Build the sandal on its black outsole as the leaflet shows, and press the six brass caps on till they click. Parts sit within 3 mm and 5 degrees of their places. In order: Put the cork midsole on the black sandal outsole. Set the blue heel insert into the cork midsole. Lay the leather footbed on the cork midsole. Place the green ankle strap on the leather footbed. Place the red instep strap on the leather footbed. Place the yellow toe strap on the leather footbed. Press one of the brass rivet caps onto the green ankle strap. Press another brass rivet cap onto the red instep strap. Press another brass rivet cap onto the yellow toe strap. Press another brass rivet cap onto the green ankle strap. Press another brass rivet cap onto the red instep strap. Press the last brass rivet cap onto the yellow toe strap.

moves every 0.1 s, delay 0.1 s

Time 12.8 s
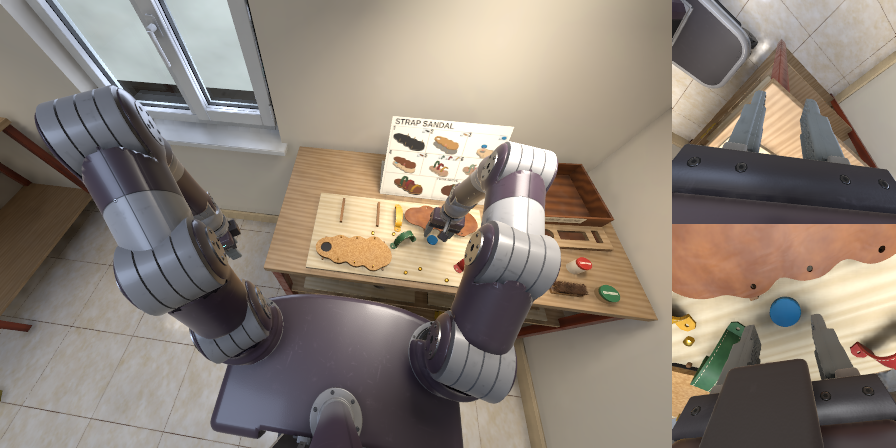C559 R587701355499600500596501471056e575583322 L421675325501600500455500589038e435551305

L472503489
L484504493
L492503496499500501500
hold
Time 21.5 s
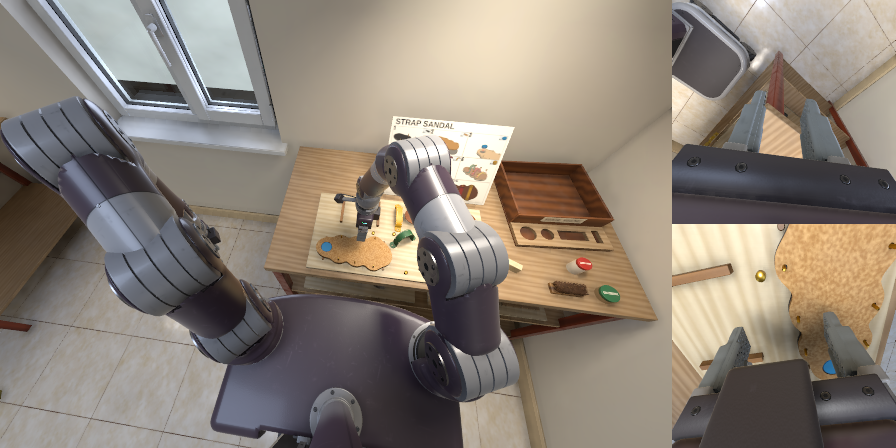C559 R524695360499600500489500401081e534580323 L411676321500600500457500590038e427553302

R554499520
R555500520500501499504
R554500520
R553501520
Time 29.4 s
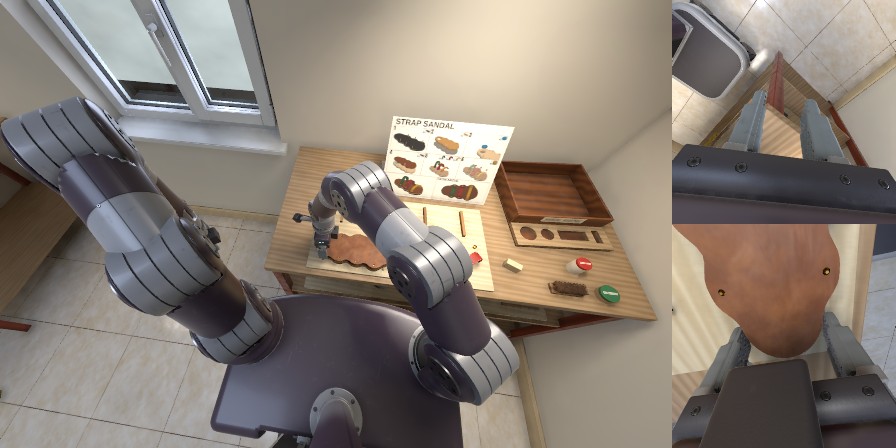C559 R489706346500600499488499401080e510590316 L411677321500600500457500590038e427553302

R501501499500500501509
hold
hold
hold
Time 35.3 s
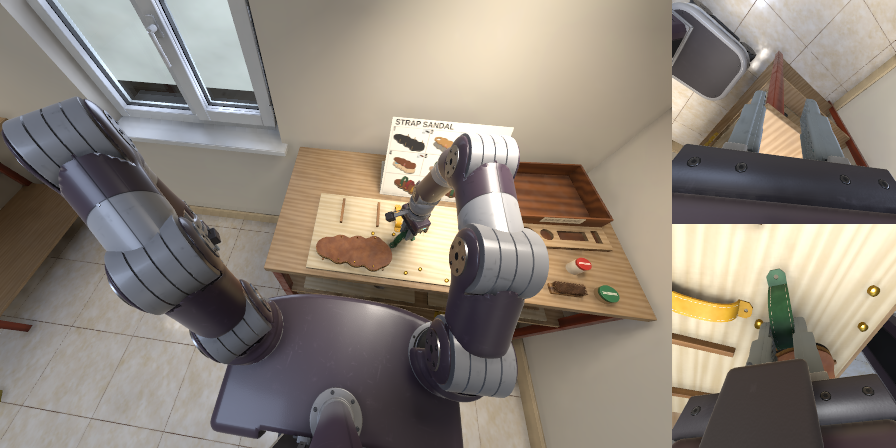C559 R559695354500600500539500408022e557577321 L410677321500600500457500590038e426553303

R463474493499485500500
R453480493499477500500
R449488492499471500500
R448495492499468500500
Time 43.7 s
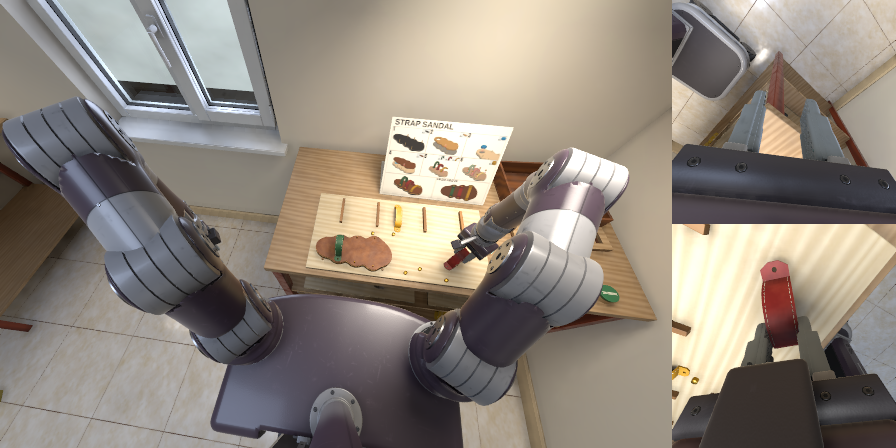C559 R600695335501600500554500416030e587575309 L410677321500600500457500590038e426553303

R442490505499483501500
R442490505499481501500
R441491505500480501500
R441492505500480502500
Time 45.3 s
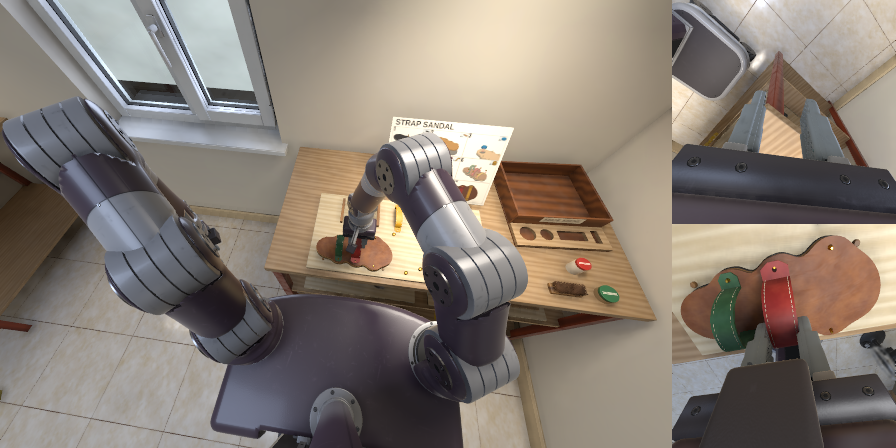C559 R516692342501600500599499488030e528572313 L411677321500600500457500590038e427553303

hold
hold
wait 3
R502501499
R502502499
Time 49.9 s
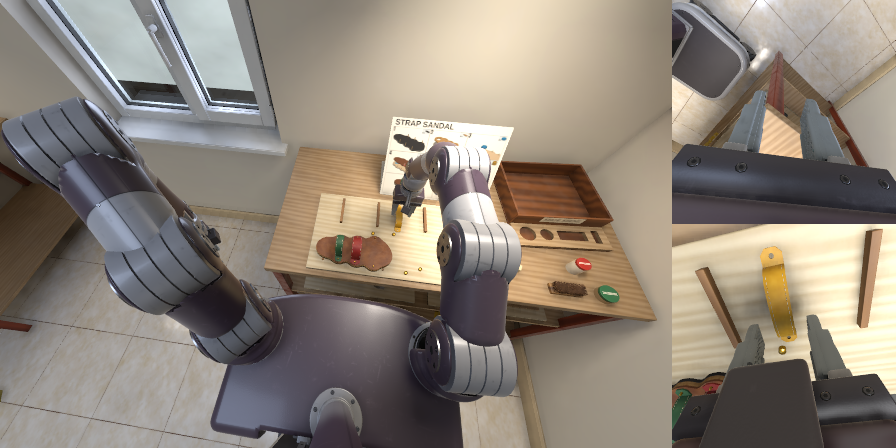C559 R558698377500600500599500488048e556591329 L411677321500600500457500590038e426553303

R500512499
R500513499
R500511499
R500508499
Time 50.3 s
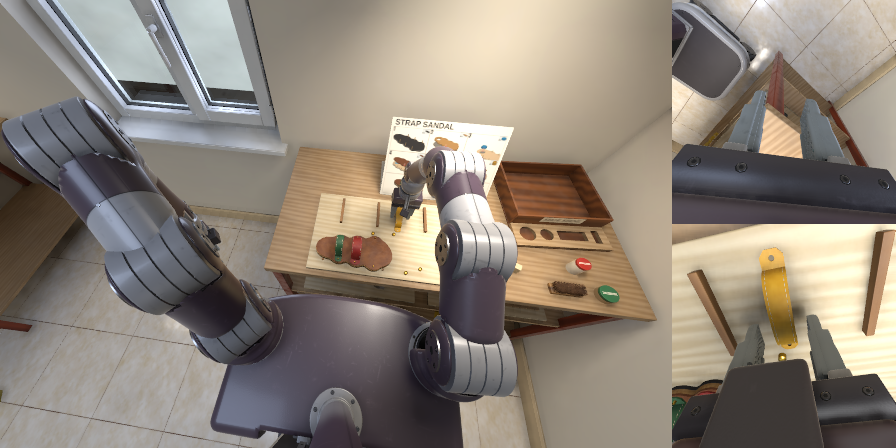C559 R558703377500600499599500488048e556595330 L410677321500600500457500590038e426553303

R500505499
hold
hold
R501499499501499500460
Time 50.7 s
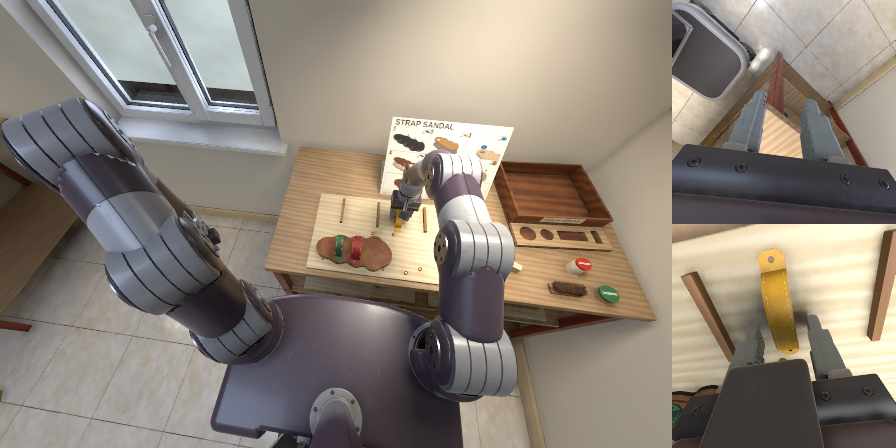C559 R558705377500600499599500488048e556597331 L411677321500600500457500590038e426553303

R501499499500499500460
R501499499500500500461
hold
hold
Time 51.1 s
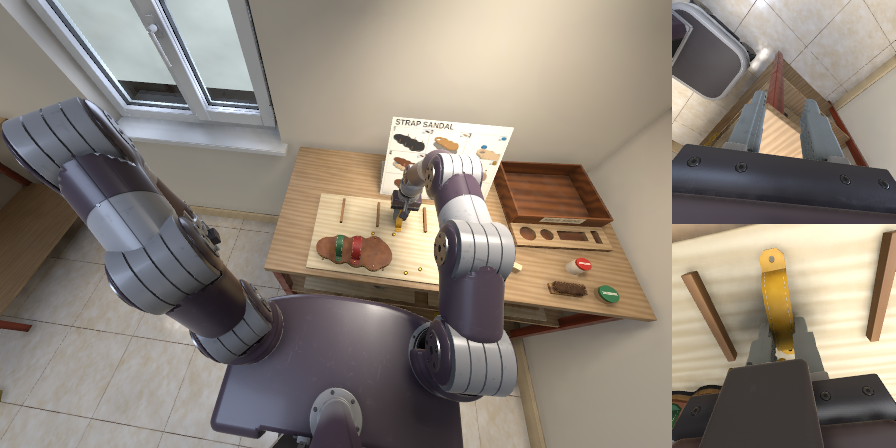C559 R558705377500600500599500489023e556597331 L411677321500600500457500590038e426553303

hold
R499492497
R495484492
R487480479
R479479467
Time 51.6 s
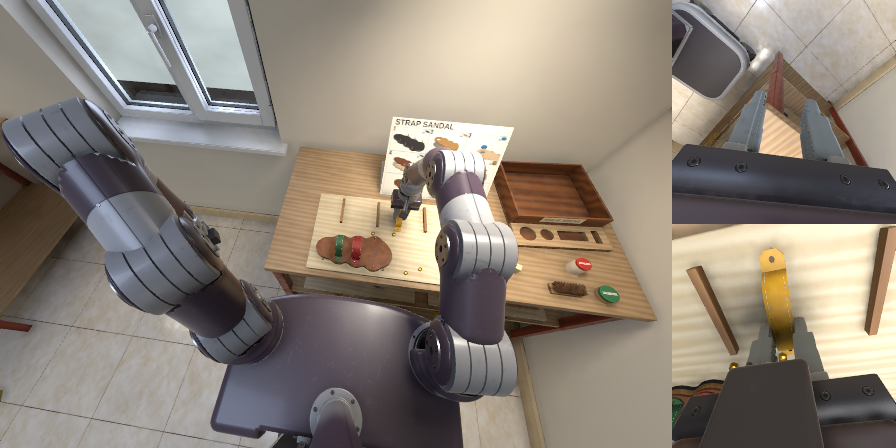C559 R557702376500600500599500489022e555593329 L410677321500600500457500590038e426553303

R473482459499500501500
R469487454499500502500
R468492452499500502500
R470495453499500502500
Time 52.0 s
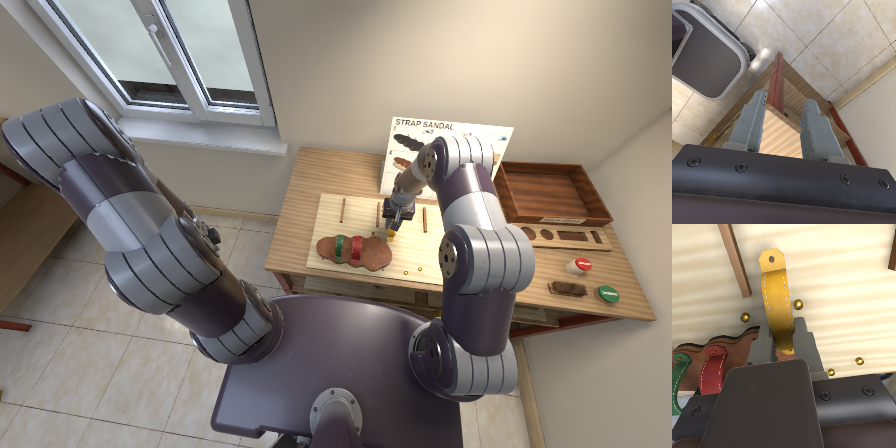C559 R546695359499600501599501489022e548578322 L411677321500600500457500590038e426553303

R474500459
R480504467
R487507478499500501500
R493507487
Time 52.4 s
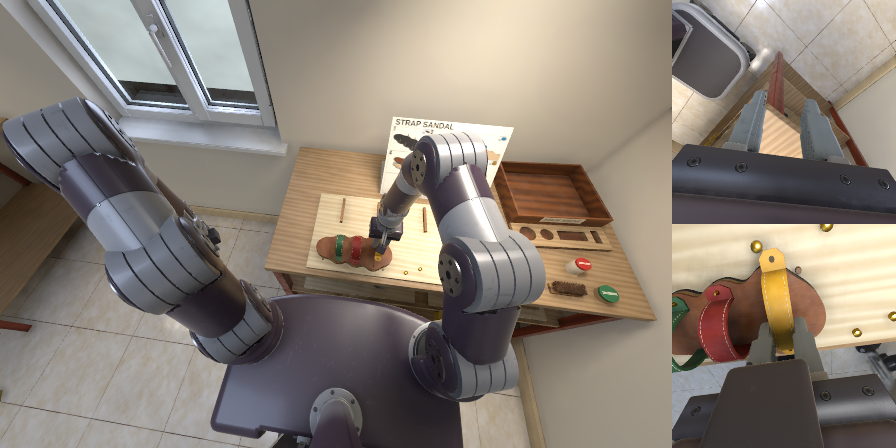C559 R534695342498600501599502489022e541573317 L411677321500600500457500590038e427553303

R497504493
hold
hold
hold
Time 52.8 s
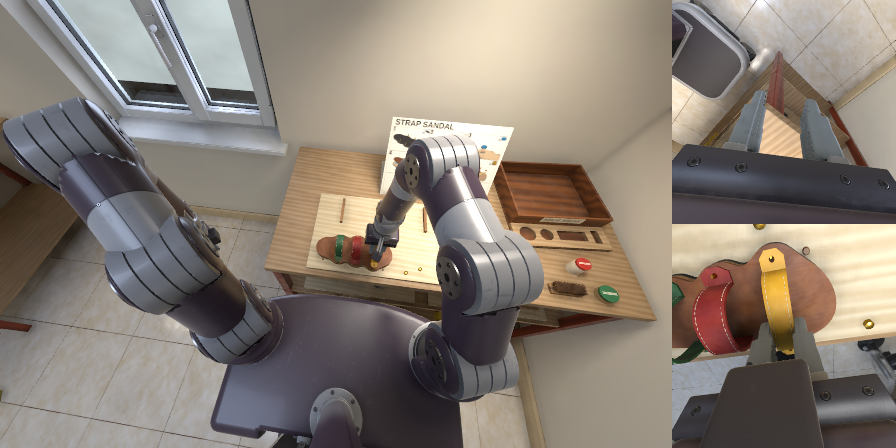C559 R532697338497600500599503489022e539574316 L411677321500600500457500590038e426553303

R500501499
R500502500
R500502500
R501502499
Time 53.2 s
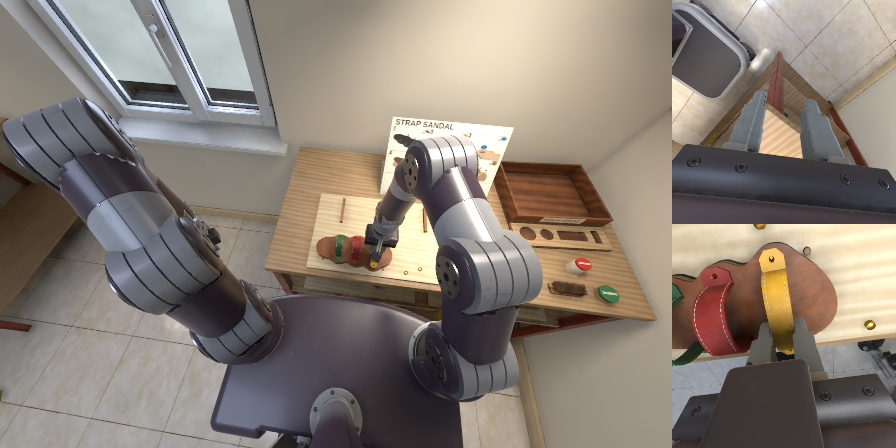C559 R532698339497600500599503489022e539574317 L411677321500600500457500590038e426553303

R501503499
R501503499
R500503499
R500503499
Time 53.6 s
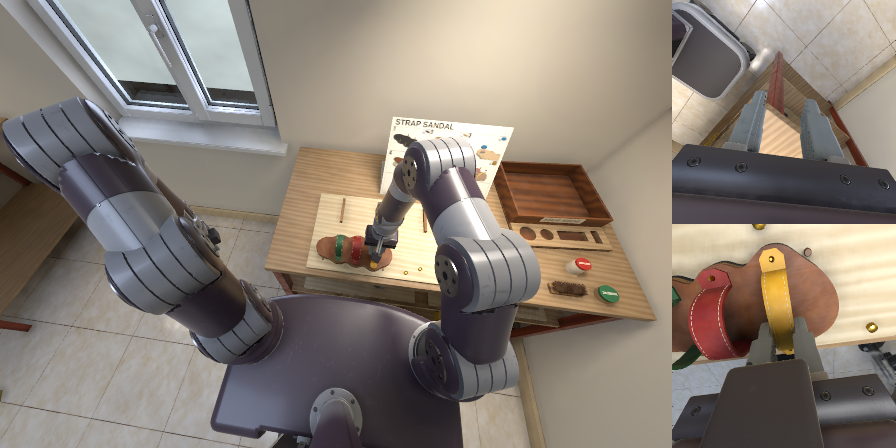C559 R532699339497600500599503489022e539576317 L411677321500600500457500590038e426553303

R501503498
R501502498
hold
hold
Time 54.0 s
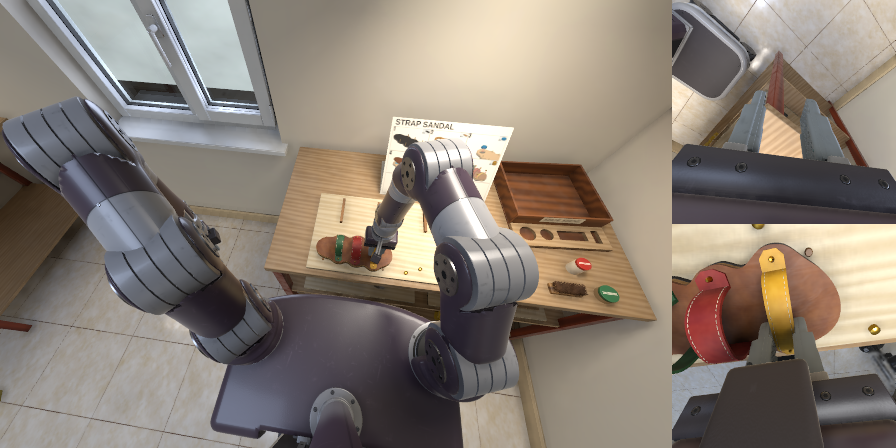C559 R532700338497600500599503489022e538577318 L411677321500600500457500590038e426553303

R501500499500500500524
hold
hold
hold
hold
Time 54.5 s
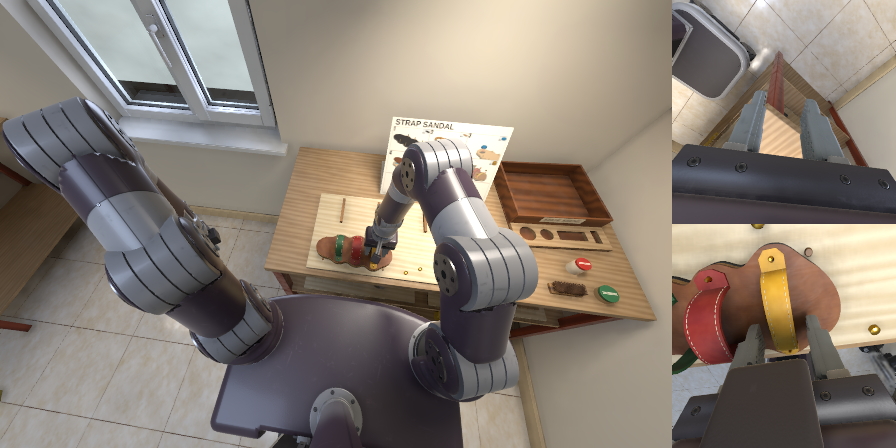C559 R532701338497600500599503489046e538577318 L411677321500600500457500590038e426553303

hold
R505488500
R513478500
R529481501
R545488503500500500495
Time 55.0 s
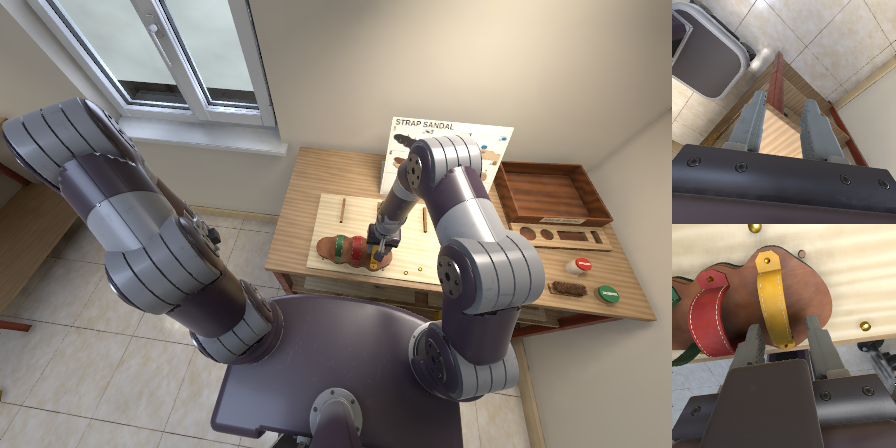C559 R534696339497600500599503489046e541573316 L411677321500600500457500590038e427553303

R555495504
R559500504500500499493
R559504503
R559505503500501498493
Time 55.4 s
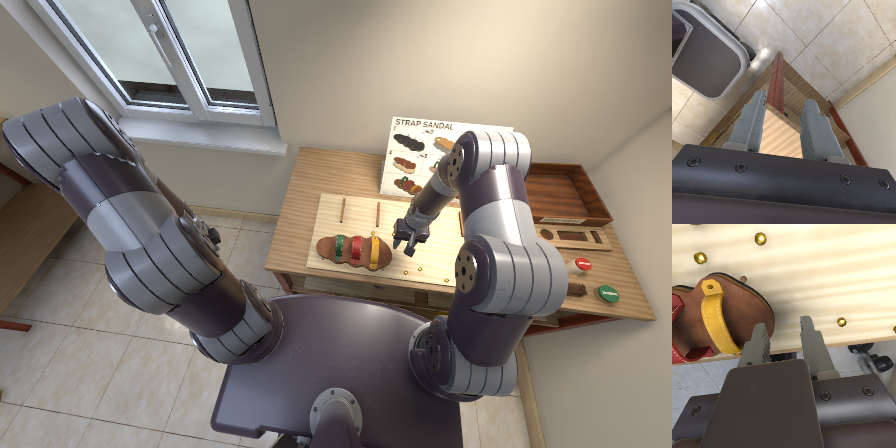C559 R557693341497600500599503489035e557571316 L410677321500600500457500590038e426553303

R560505504
R560506504500500498496
R560507504
R560507505500500498500
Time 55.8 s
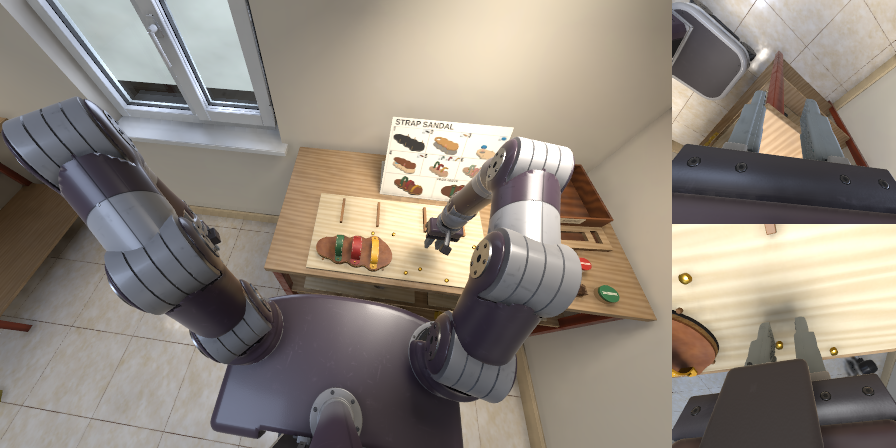C559 R583696344498600500599502488024e574576315 L410677321500600500457500590038e426553303

R559507504
R558508504
R553507504 L500499499
R545506503
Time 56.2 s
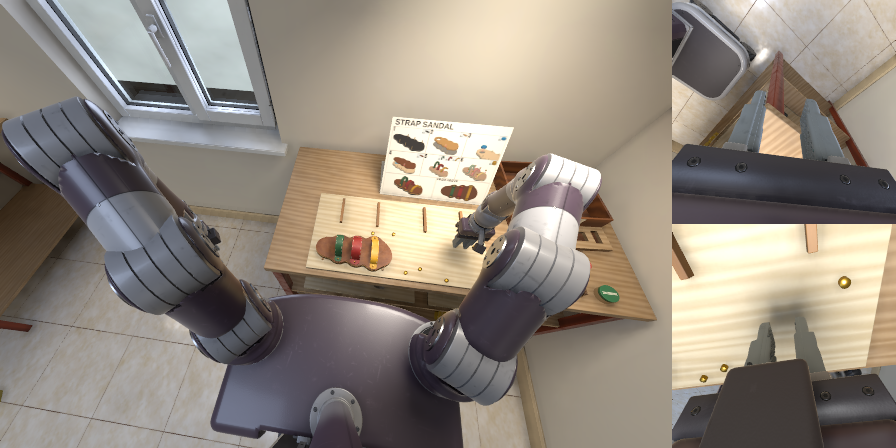C559 R608699346498600500599502488024e589584314 L410677321500600500457500590038e426553303

R534505502
R523504501
R512502501
hold
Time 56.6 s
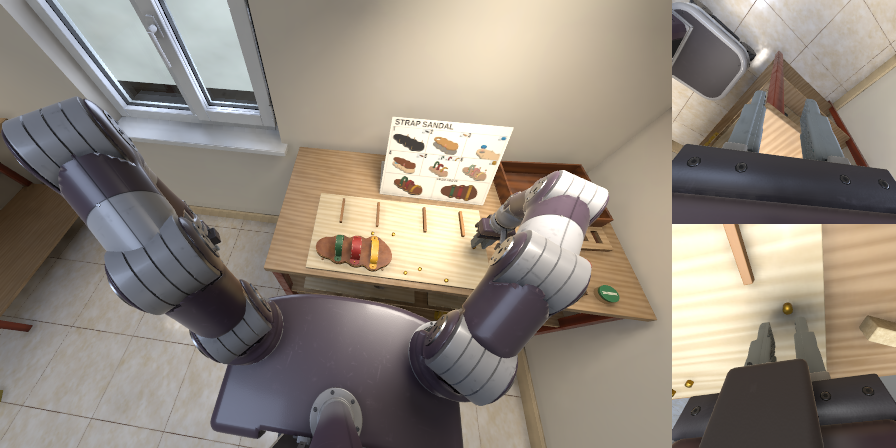C559 R624702348499600500599501488024e597591312 L410677321500600500457500590038e426553303

hold
hold
hold
hold
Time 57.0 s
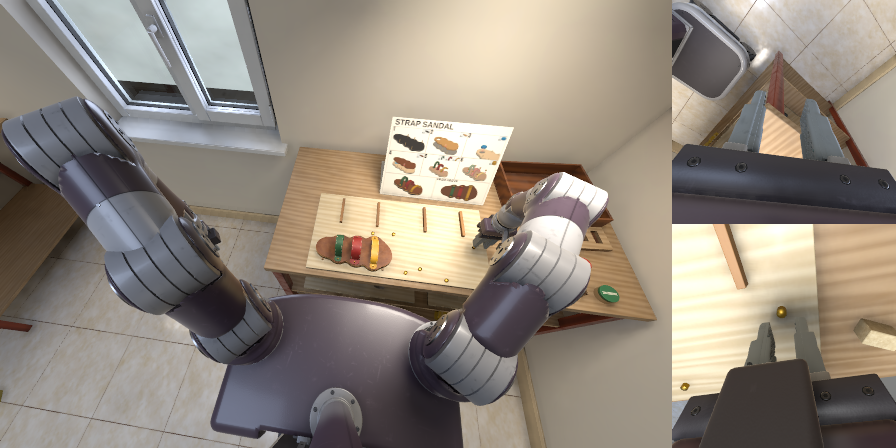C559 R625702348499600500599501488024e597592312 L410677321500600500457500590038e426553303

R498499499
hold
hold
hold
R500507499
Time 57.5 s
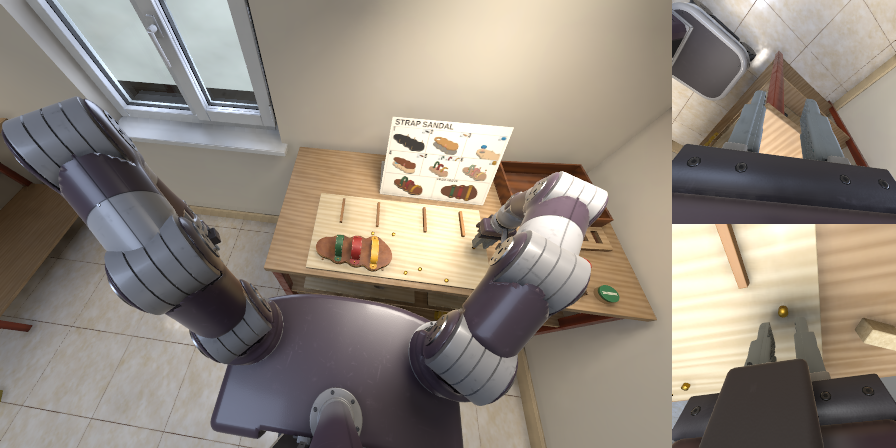C559 R624702348499600500599500488024e597592312 L410677321500600500457500590038e426553303

R499514500
R499516500
R500514499
R500510499
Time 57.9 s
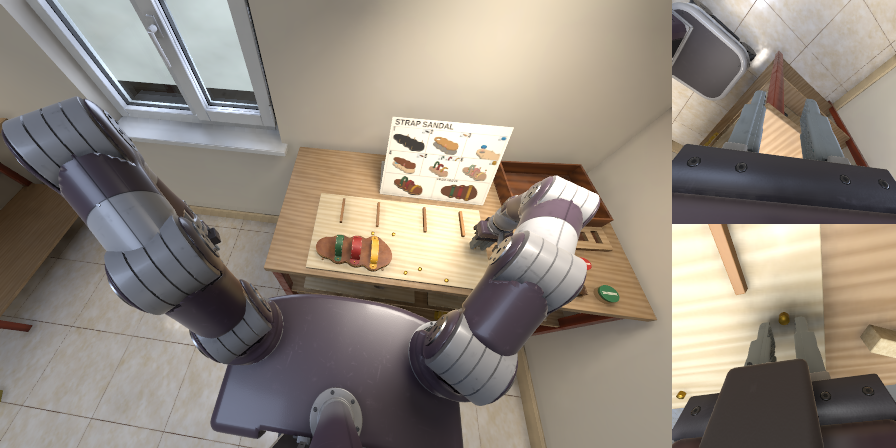C559 R624707348499600499599501488024e597596313 L410677321500600500457500590038e426553303

R499507499
hold
R500500499
R500499499500500499476
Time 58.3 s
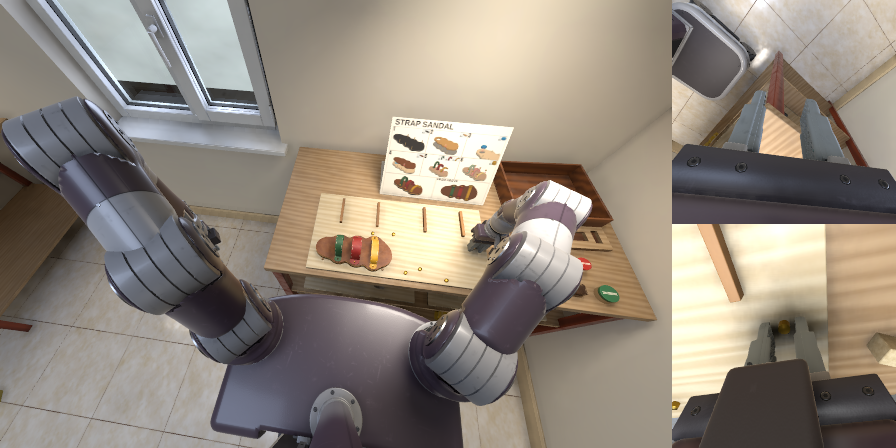C559 R624710348499600500599501488024e598599314 L410677321500600500457500590038e426553303

hold
hold
R500499499
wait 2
R497492496
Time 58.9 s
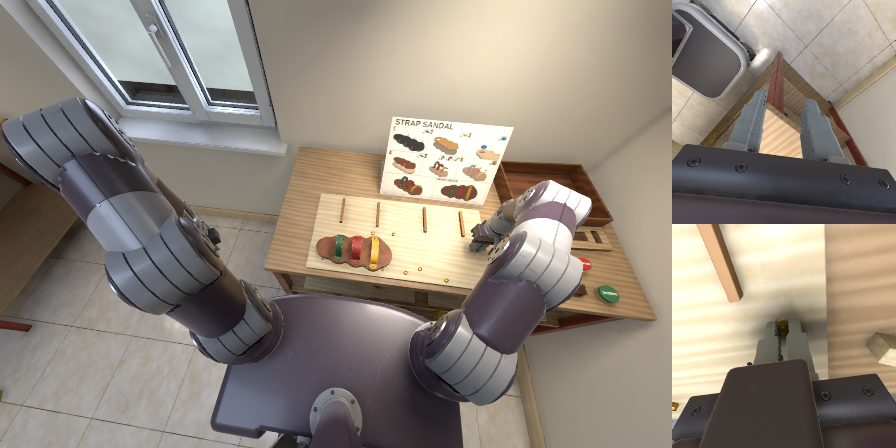C559 R624711348500600500599500488011e598599314 L410677321500600500457500590038e426553303

R491484491
R476482485
R460483479
R449485479
